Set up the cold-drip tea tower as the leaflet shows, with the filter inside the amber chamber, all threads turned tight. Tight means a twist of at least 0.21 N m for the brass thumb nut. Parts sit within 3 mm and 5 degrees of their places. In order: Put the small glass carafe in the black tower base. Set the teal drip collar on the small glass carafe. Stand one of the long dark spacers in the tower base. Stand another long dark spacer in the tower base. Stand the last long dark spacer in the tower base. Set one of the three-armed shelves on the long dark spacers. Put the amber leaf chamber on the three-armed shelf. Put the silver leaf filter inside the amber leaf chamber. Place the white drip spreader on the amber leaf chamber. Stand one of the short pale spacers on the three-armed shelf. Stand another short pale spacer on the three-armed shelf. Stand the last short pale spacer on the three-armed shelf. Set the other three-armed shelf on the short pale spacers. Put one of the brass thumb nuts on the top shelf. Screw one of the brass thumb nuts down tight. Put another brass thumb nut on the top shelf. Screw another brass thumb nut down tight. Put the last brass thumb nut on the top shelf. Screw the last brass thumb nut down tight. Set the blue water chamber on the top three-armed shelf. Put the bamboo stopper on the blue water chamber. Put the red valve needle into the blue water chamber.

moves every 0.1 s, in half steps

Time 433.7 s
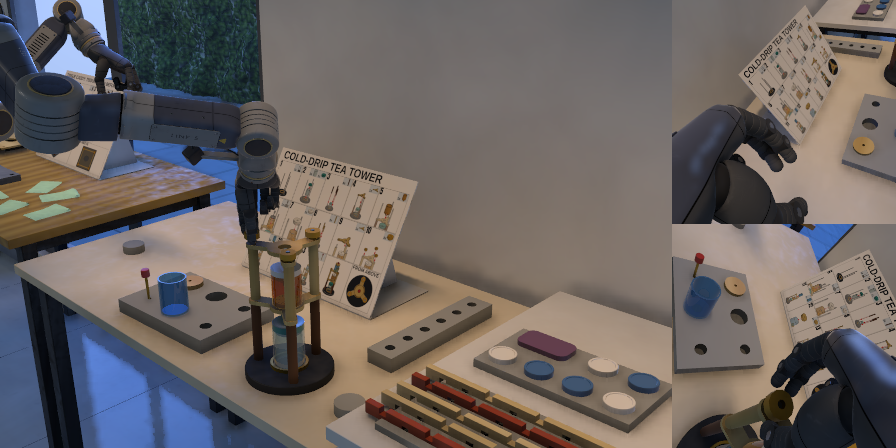C520 R461626582500600500473500596030t515524624i524570626m506569625r490541565l479539559e398561532 L372594715501591458400500497032t515476624i524430625m506430625r490460566l479461560e303600701

R497498500498390499500r500499501e594470589
R498498499498390499500
R497496498497410500500
R496496499497454500500
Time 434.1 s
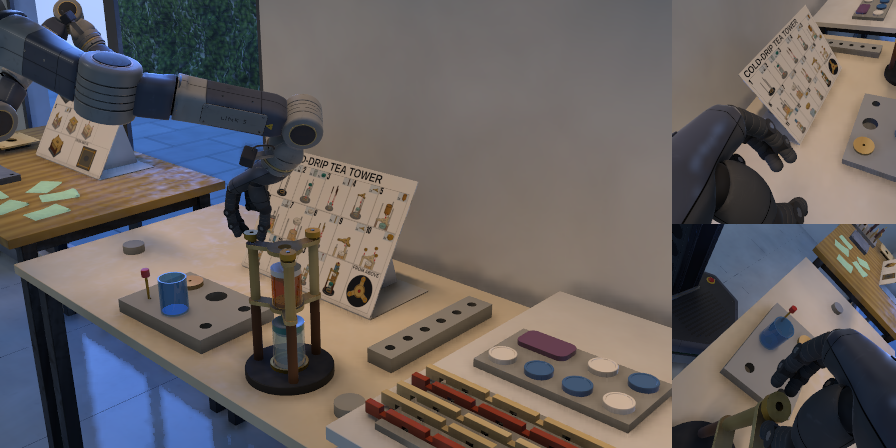C520 R461626583500600501417499556030t515524624i524570626m506569625r490540566l479539559e414556550 L372594715501591458400500497032t515476624i524430625m506430625r490460566l479461560e303600701

hold
hold
hold
R498500499
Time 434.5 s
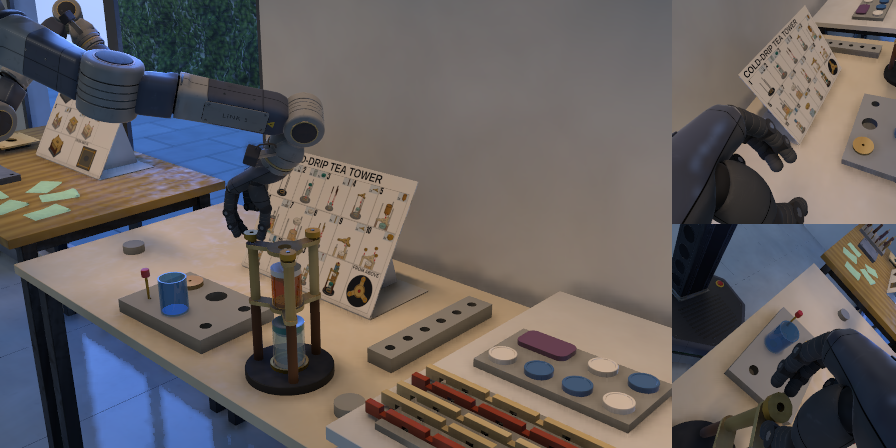C520 R461626582500600500417500555030t515524624i524570626m506569625r490540566l479539559e415555551 L372594714501591458400500497032t515476624i524430625m506430625r490460566l479461560e303600701

Rt500503500i500496500m500498501
Rt500505500i500494500m500496501
Rt500505500i500494500m500496500
Rt500505500i500494500m500494500
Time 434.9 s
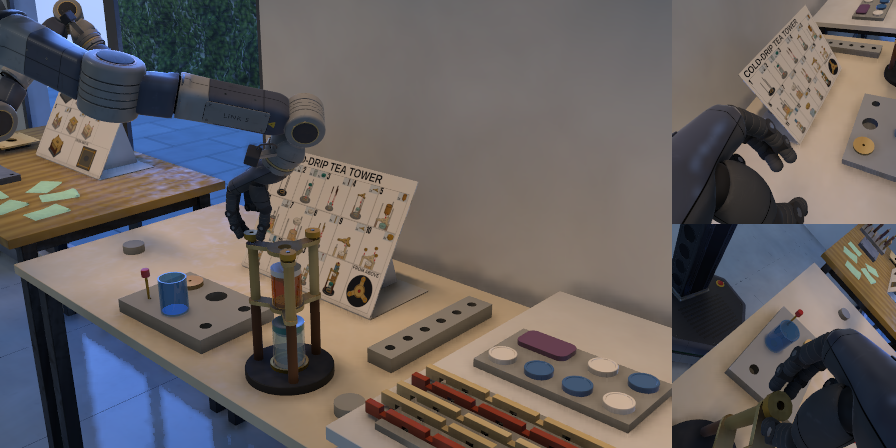C520 R461626582500600500417500555023t515527625i524564626m506566626r490540566l479539559e415555552 L372594715501591458400500497032t515476624i524430625m506430625r490460566l479461560e303600701

Rt500499500i500494500m500494500
Rt500503499i499498499m500499499
Rt501509497i499496498m500497497r500500498l500500499
Rt501516496i499495498m500495497r500500497l501500497
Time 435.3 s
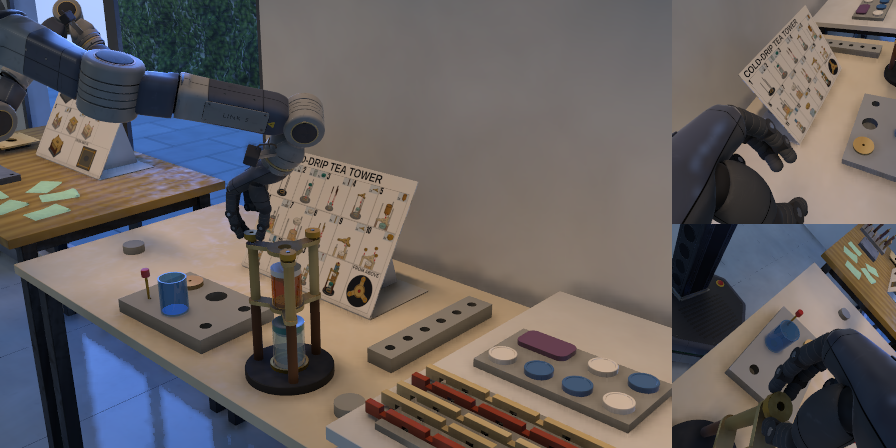C520 R461626582500600500417500555021t515528624i524563625m506565625r490540565l479539559e415555552 L372594715501591458400500497032t515476624i524430625m506430625r490460566l479461560e303600701

Rt502516496i499493498
R497498500500514500500m500493498r500500497
R498498499500532500500r500500497l501500497e488502479
R498498499500562500500t502513496
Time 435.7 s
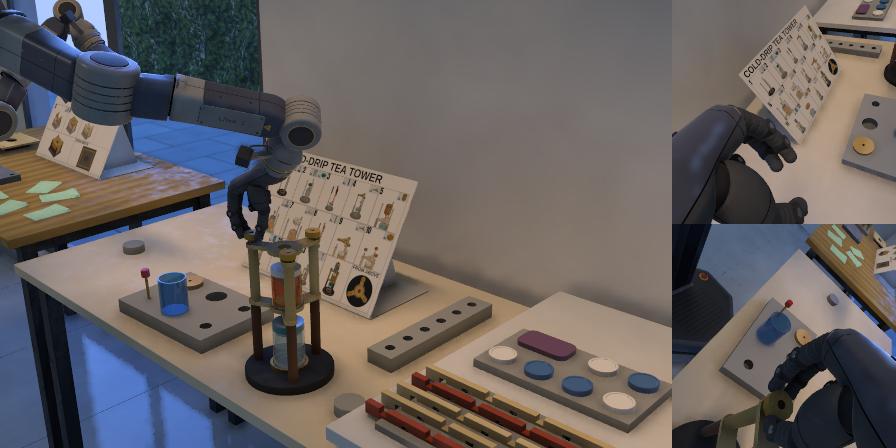C520 R461626582500600500427500568019t515529624i524563626m506565625r491540561l480539555e414556549 L372594715501591458400500497032t515476624i524430625m506430625r490460566l479461560e303600701

R498498499500590500500r500500497e441520424
R498498499501604498500i498492497r499500497l500500498
R501498498501608498500e413524418
R501498498501608498500
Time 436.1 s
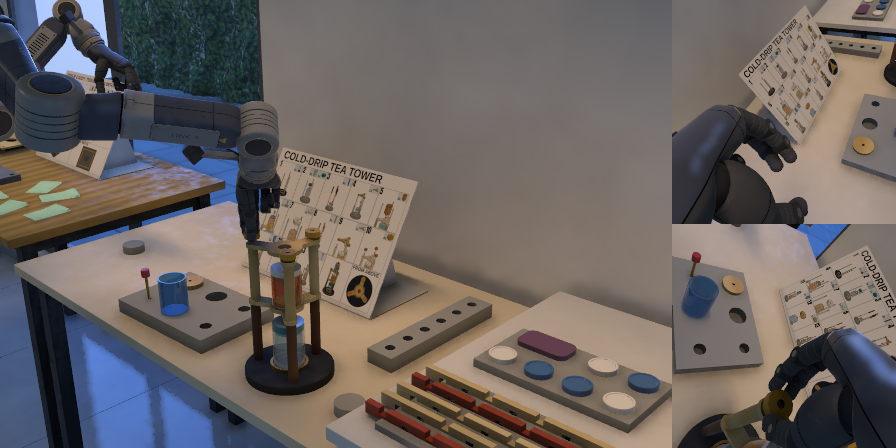C520 R461626582499600499495501600019t516530624i524564625m506565625r490540558l479539553e398561532 L372594715501591458400500497032t515476624i524430625m506430625r490460566l479461560e303600701

R501498498501606498500t500512497r500501498l500501499e417508441
R501498498501596498500
R502498497500582497500e461466462
R502498497500574497500r500502499l500501499e482446470
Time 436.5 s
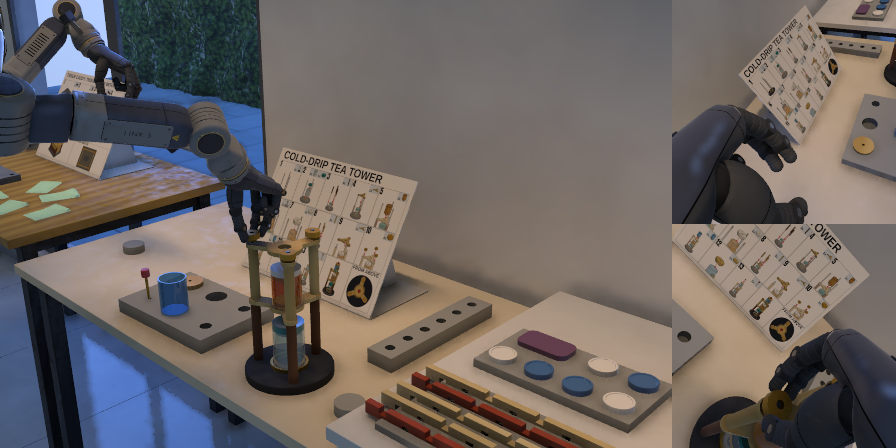C520 R461626582499600499559501581020t516529624i524563625m506564625r490540557l479540552e384559521 L372594715501591457400500497032t515476624i524430625m506430625r490460566l479461560e303600701

R501498496501566498500
R501498496501560498500
R501498496500556500500
R501498496500558500500
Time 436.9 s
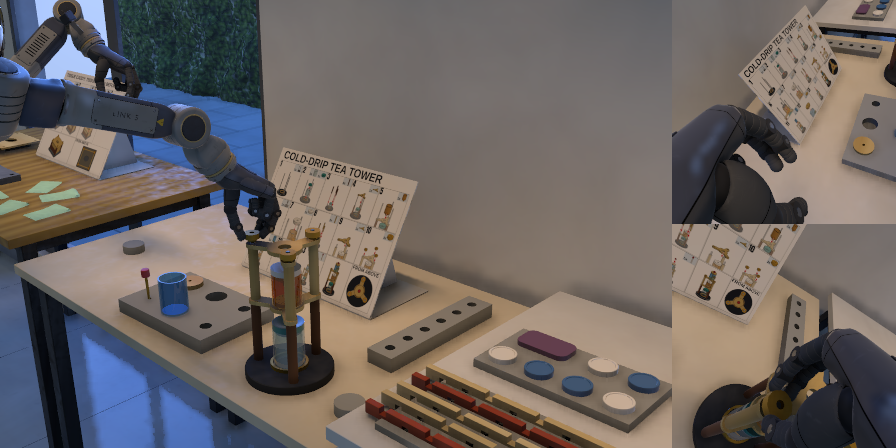C520 R461626582499600500588501547020t516529624i524563625m506564625r490542556l478541551e383552518 L372594715501591458400500497032t515476624i524430625m506430625r490460566l479461560e303600701

R500498497498566499500
R501498496498576499500t499511497i499493498m500495498r499501499l500501500
R501498496498586499500t499510497e510574537
R501498496498596499500t499512497
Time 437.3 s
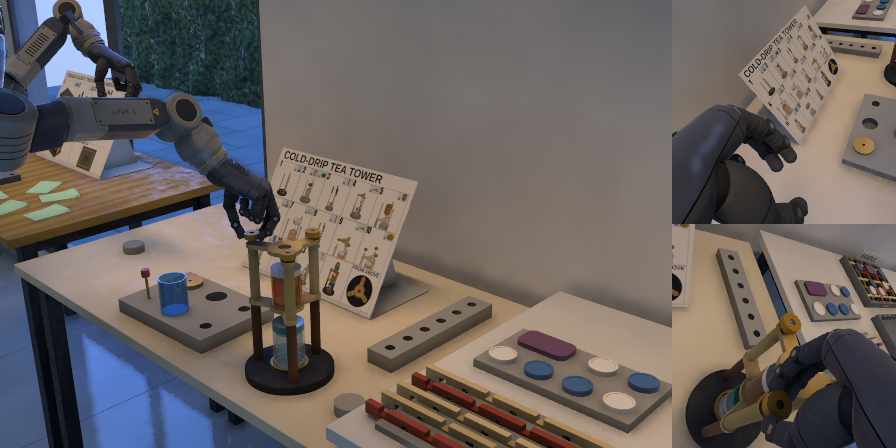C520 R461626582499600500599501490020t516528624i525563625m506564625r490543556l478542551e383565523 L372594715501591458400500497032t515476624i524430625m506430625r490460566l479461560e303600701

R502498494498604499500t499511497e550558565
R502498494498608499500t500513497
R499498494498608499500t500515496m500495498e566536584
R499498494500608500500t501516496
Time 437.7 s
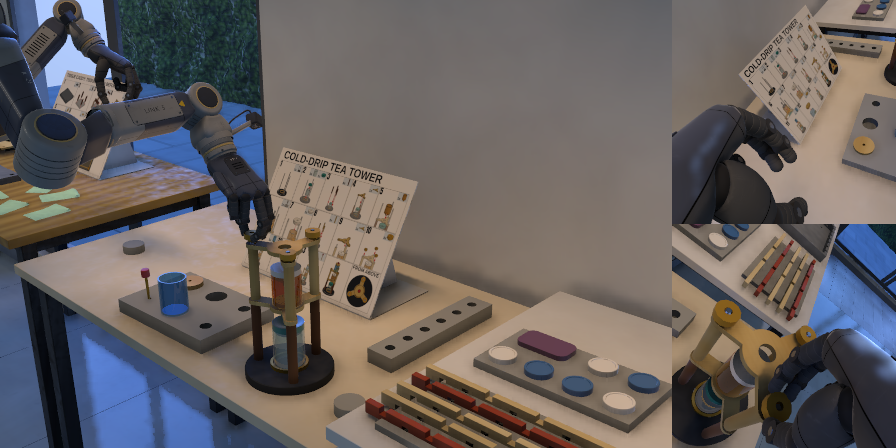C520 R462626582501600501562500421020t515527624i524562625m506563625r490543556l478542551e394576539 L372594715501591458400500497032t515476624i524430625m506430625r490460566l479461560e303600701

R498498496499588502500
R498498496497544500500
hold
R496498495500502500500
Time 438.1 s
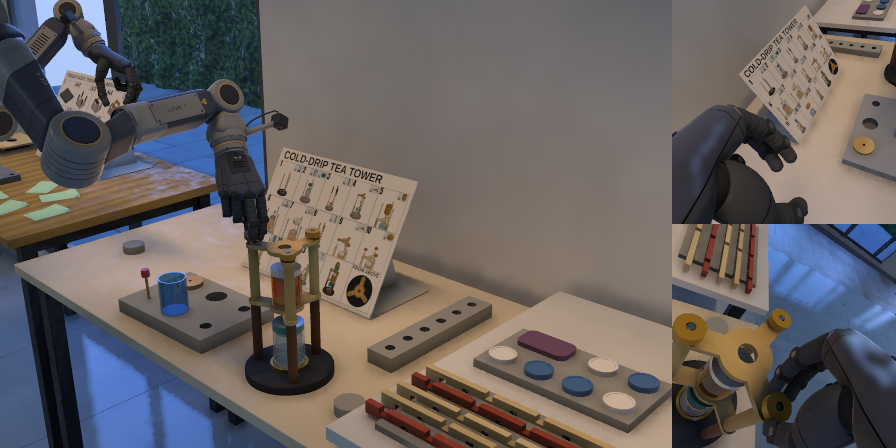C520 R461626582501600500535500406020t514527624i524562625m506563625r490543556l478542551e399579548 L372594715501591458400500497032t515476624i524430625m506430625r490460566l479461560e303600701

hold
R498498496
R498498499500500500500
hold
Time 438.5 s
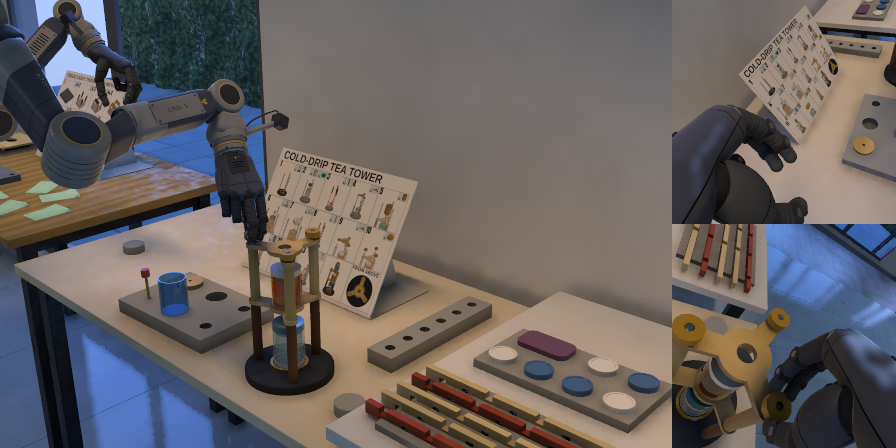C520 R461626582501600500534500406020t514528624i524562625m506563625r490543556l478542551e400579549 L372594715501591458400500497032t515476624i524430625m506430625r490460566l479461560e303600701

Rt503516496
hold
R498498499500500500500
hold
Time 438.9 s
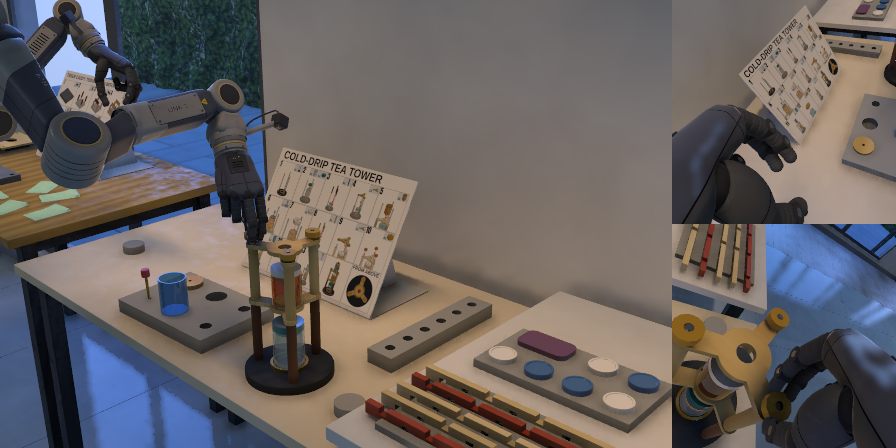C520 R461626582501600500534500406020t515528624i524562625m506563625r490543556l478542551e400579549 L372594715501591458400500497032t515476624i524430625m506430625r490460566l479461560e303600701

hold
hold
R500498497500492500500t502512497i499495499m500497499
R499498494499478502500t501504499i500498500m500499500
R501498496499442502500t500499500i500501500m500501500
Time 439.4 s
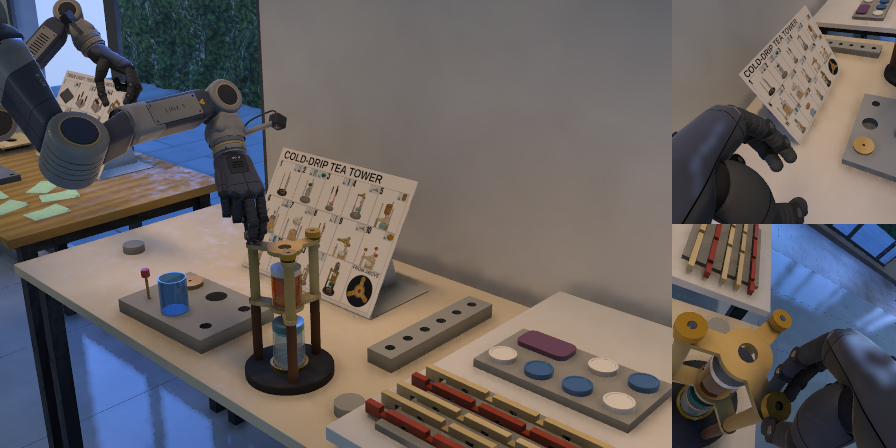C520 R461626582501600500540500408020t516527625i525563625m506562625r490543556l478542551e399579547 L372594715501591457400500497032t515476624i524430625m506430625r490460566l479461560e303600701

R500498497500408500500t499498500i500502500m500503500e455478426
R498500499500392500500t499498500i500504500m500504500
R498500499499388502500t499497500i500505500m500504500e437458416
R497500500500386500500m500503500
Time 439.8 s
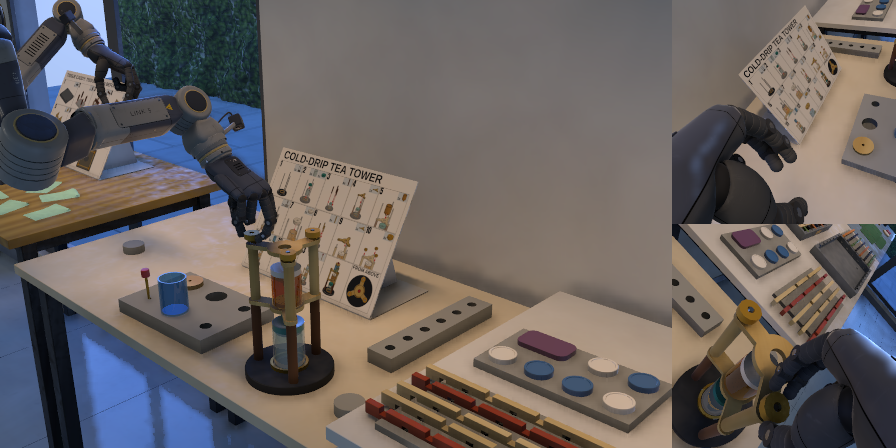C520 R462626581500600499591500459028t516523625i525566625m506566625r490543556l478542551e387573531 L372594715501591458400500497032t515476624i524430625m506430625r490460566l479461560e303600701

R495498504502388501500t499499499e456430431
R495498504502402501500t499501499i500502500m500501500r500499502l500499501
R496498502503418500500m500501500r500498506l501498505
R496498502503426500500i499501500m500501500r500499505l500499503
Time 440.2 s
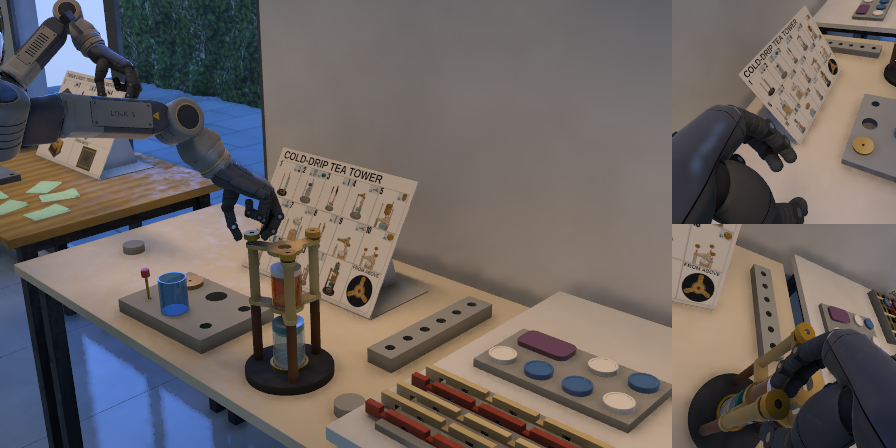C520 R461627582499600499596501529031t515523624i524569625m506568625r490542558l478541553e382559520 L372594715501591458400500497032t515476624i524430625m506430625r490460566l479461560e303600701

R498496499501434498500r500499503l501499505
R500496497501440498500r500500502l501499504
R500496497501442498500
R500496500501440498500t500501500r500500502l501499502
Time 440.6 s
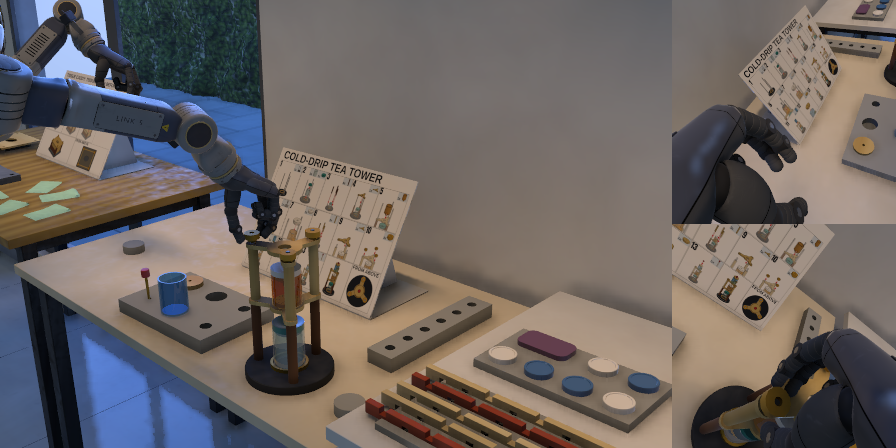C520 R461626582499600499572501569031t515523624i524569625m506569625r490541562l479539558e384551519 L372594715501591458400500497032t515476624i524430625m506430625r490460566l479461560e303600701

R499498502501432498500r500500502l500500502e509552521
R496498502501422498500r500500502l500500501
R496498502500412500500r500500502
R497498500500402500500
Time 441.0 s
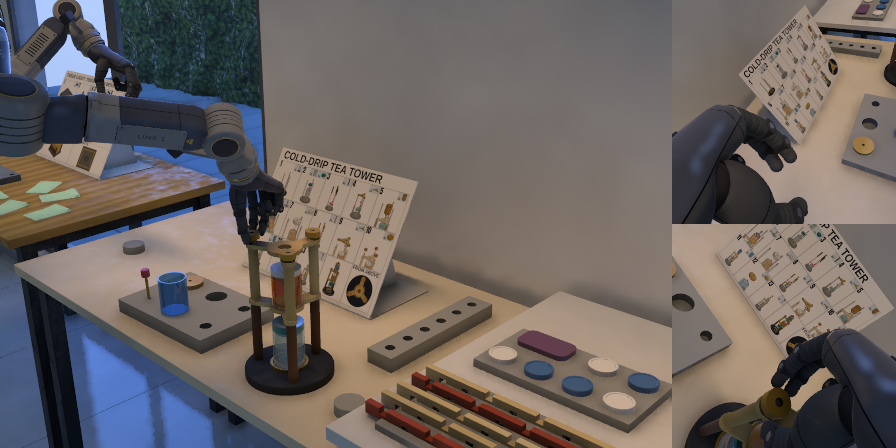C520 R461626582500600500523500597030t515524624i524569625m506569625r490541565l478539559e390560525 L372594715501591458400500497032t515476624i524430625m506430625r490460566l479461560e303600701

R497498500500394500500r500500501e587488567
R497498500498390499500
R496498499498390499500e590474591
R496498499497390500500e584466602
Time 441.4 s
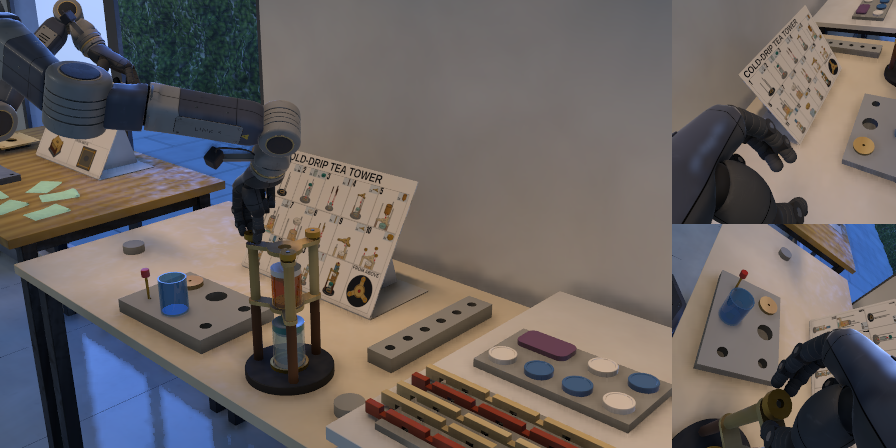C520 R461626582500600501445499584030t515524624i523569625m506569625r490541565l478539559e408557541 L372594715501591458400500497032t515476624i524430625m506430625r490460566l479461560e303600701

R498496499497410500500
R498494499498454499500
hold
R496498495
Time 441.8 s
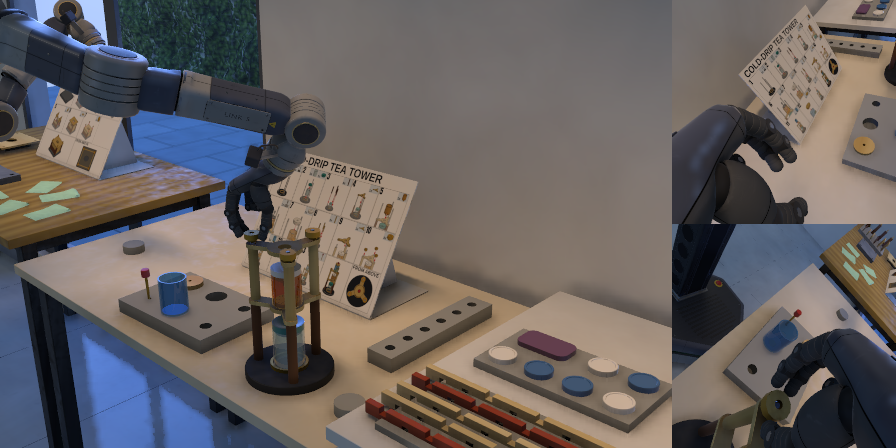C520 R461626582500600501417499555030t515524624i523569625m506569625r490541565l478539559e416554552 L372594715501591458400500497032t515476624i524430625m506430625r490460566l479461560e303600701

hold
hold
Re500516507
Re497526508
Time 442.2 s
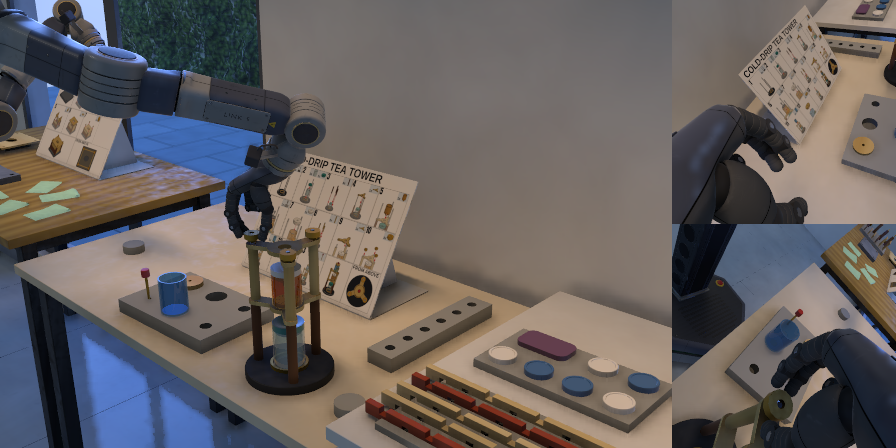C520 R461626582500600500417500555030t515524624i523569625m506569625r490541565l478539559e415555552 L372594715501591458400500497032t515476624i524430625m506430625r490460566l479461560e303600701

Re494530508
Re495532511
Re497532515
R497498500498498499500e496530517
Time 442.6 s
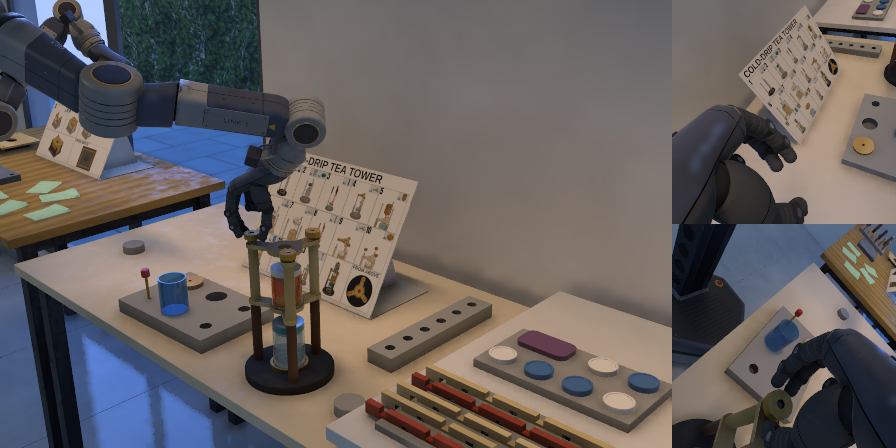C520 R461626582500600501417500555030t515524624i523569625m506569625r490541565l478539559e414562554 L372594715501591458400500497032t515476624i524430625m506430625r490460566l479461560e303600701

Re496528519
Re498524520
Re498522520
R496500499e497524522
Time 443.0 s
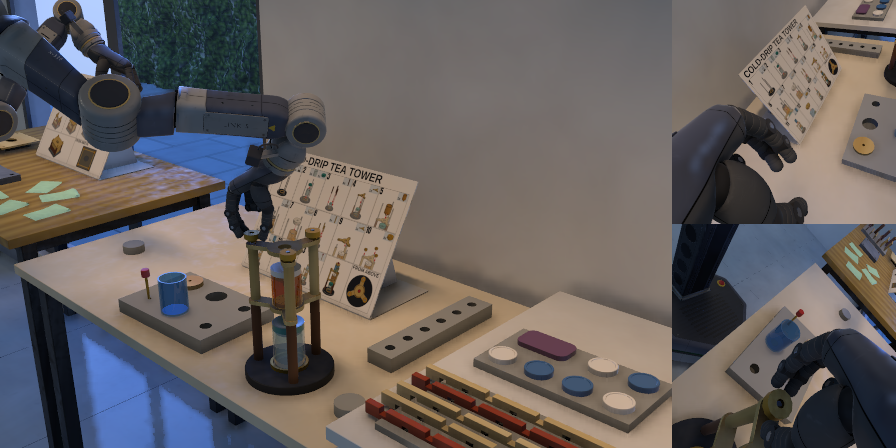C520 R461626582500600500416500555030t515524624i523569625m506569625r490541565l478539559e412568557 L372594715501591458400500497032t515476624i524430625m506430625r490460566l479461560e303600701

Re498522523
R496498502500500500500
hold
hold
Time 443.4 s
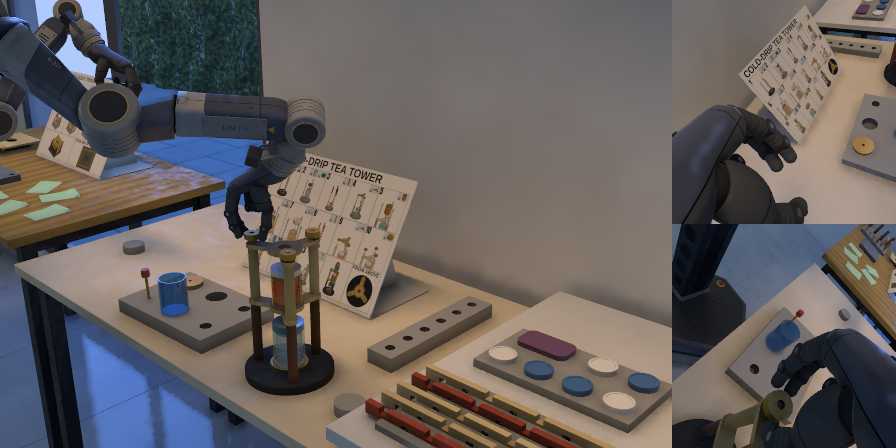C520 R461626582500600500416500555030t515524624i523569625m506569625r490541565l478539559e412571560 L372594715501591458400500497032t515476624i524430625m506430625r490460566l479461560e303600701

Ri500499500m500499500
Rt500504500i500496500m500496500
hold
Ri500496500m500496500
Rt500503500i500496500m500496500
Rt500498500i500496500m500501500
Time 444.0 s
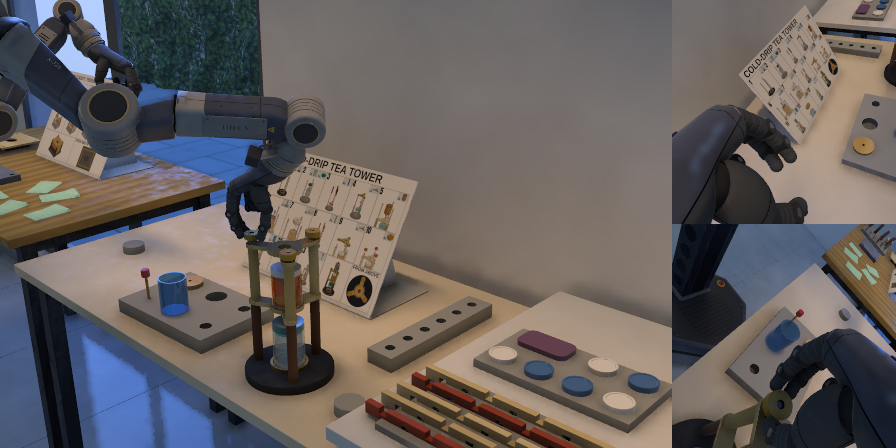C520 R461626582500600500416500555023t515527624i524564625m506565625r490541565l478539559e412571559 L372594715501591458400500497032t515476624i524430625m506430625r490460566l479461560e303600701

Rt500501500i500499500m500499500
Rt500506499i500498499m500497499r500500499l500500499
Rt501510498i499496498m500495498r500500497l501500497
R497498498500512500500t500507499i499497499m500496499
R497498498500528500500t500508498i499496499m500496498r500500497
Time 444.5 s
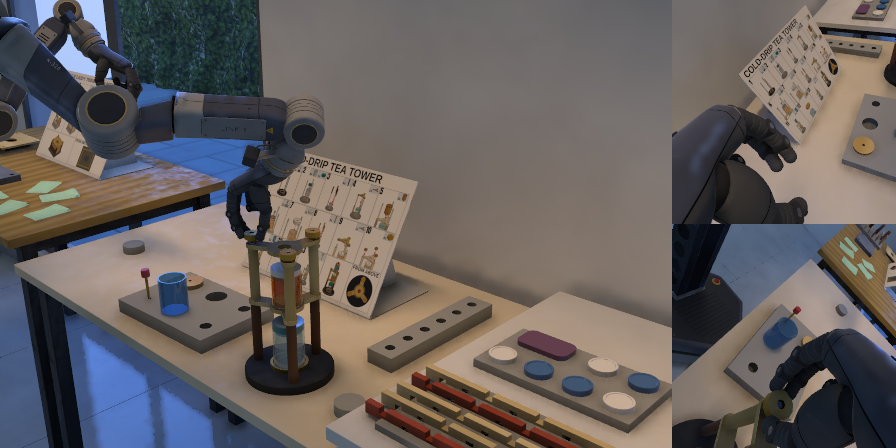C520 R461626582500600500420500560021t515529624i523564625m507565625r490541563l479539557e411571559 L372594715501591458400500497032t515476624i524430625m506430625r490460566l479461560e303600701

R496498499500554500500t501508498m499495498r500500497l501501497
R497498500500582500500i500495499
R498498499500598500500t501506498i500496499r500500497
R498498499500602500500t501507498r500501497l500500498
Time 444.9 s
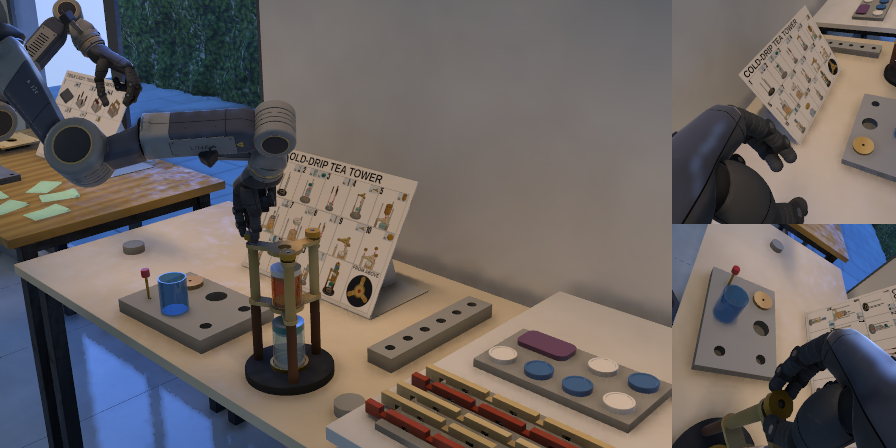C520 R461626582500600500470500595020t515530624i524564625m506566625r490541560l479540554e400582553 L372594715501591458400500497032t515476624i524430625m506430625r490460566l479461560e303600701

R498498499501602498500t501508498i499495499m500494498l500500498
R500498500501602498500t501509498m500493498r500501498l500500498e416564504
R500498500500602500500t501510497i498494498m500492497r500501498l500501498
R501498498500600500500
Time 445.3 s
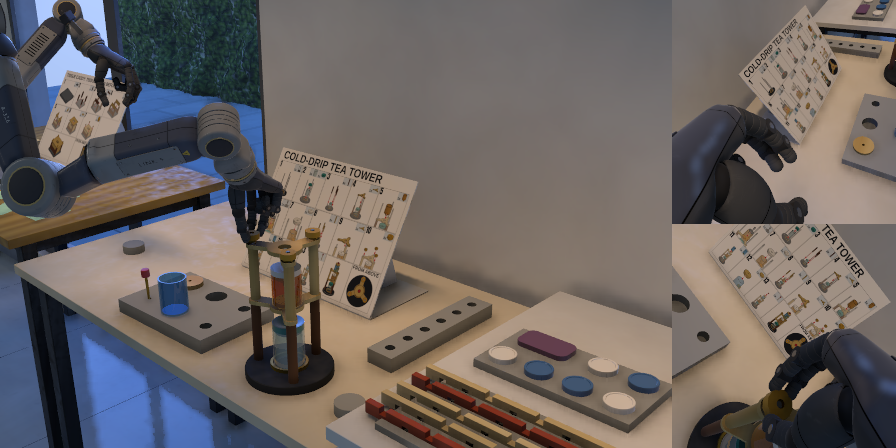C520 R461626582499600500544500590019t516530624i524564625m506565625r490542557l479541552e382596554 L372594715501591458400500497032t515476624i524430625m506430625r490460566l479461560e303600701

R501498498500600500500r500501499
R501498496498602499500i499494498m500494498l500501499
R501498496498602499500t499511497
R501498496498602499500
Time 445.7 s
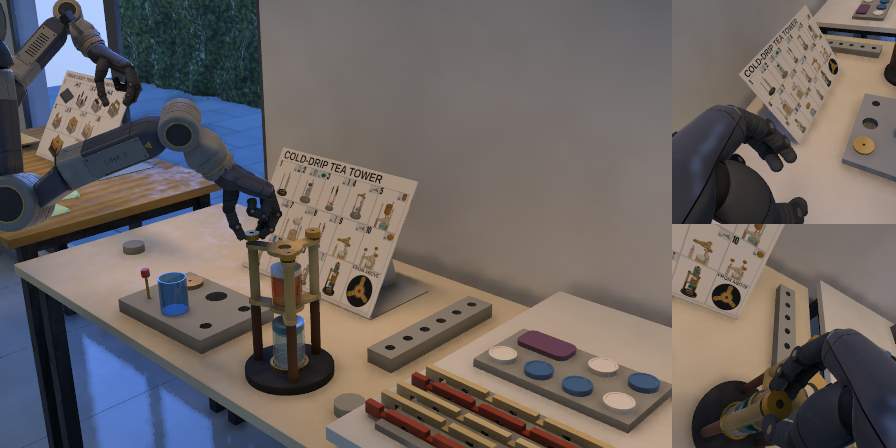C520 R461626582499600500594500534020t516529624i524563625m506564625r490542556l478542551e368605566 L372594715501590457400500497032t515476624i524430625m506430625r490460566l479461560e303600701

R501498496498602499500
R501498496500602500500
R500498493500602500500e522496511
R500498493497602500500
